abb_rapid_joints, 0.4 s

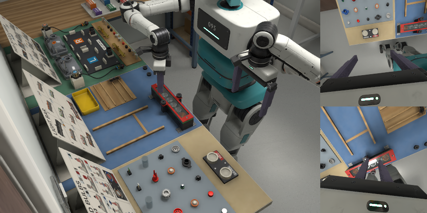R joints 83 25 -81 116 -94 98 125, 359 -55 959, 1 0 -100, -56 -83 -1, 36. L joints 169 82 -126 131 -53 115 -126, 241 340 1142, 0 0 -100, 0 -100 0, 128. Torso joints 383. Base. Camera 876 857 1908, -34 -61 -72, -86 51 -2
T_ROB_R: MoveAbsJ [83.0,24.6,-80.8,115.6,-93.7,98.3,124.6], vmax, fine, tool0;
T_ROB_R: g_MoveTo 36.2;
T_ROB_L: MoveAbsJ [169.3,82.3,-125.7,131.3,-52.7,115.2,-125.7], vmax, fine, tool0;
T_ROB_L: g_MoveTo 128.0;
Set_torso [383.0];
Set_base [0.0,0.0,0.0];

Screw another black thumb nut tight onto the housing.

T_ROB_R: MoveAbsJ [80.3,44.6,-80.4,129.4,-93.4,96.7,66.3], vmax, fine, tool0;
